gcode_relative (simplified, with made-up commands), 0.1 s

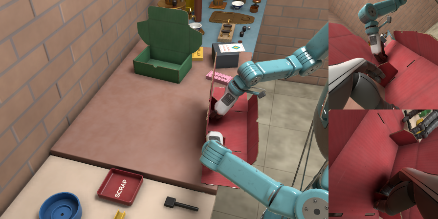R 480 -78 16, 36 -44 -82, 43 86 -27, 2, tips 15 34 125, 20 48 121, 5 53 124. L 448 158 38, 13 -25 -96, -21 94 -28, 70, tips 15 -3 125, 21 -90 125, 4 -87 125. Base. Camera 327 898 849, 28 -72 -64, -95 -32 -5

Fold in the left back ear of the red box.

T1 G91 G1 X0.3 Y0.0 Z-0.4 A0.0 B0.0 C0.0 S0.0
T2 G91 G1 X6.1 Y-11.5 Z0.1 A0.0 B0.0 C0.0 S72.2
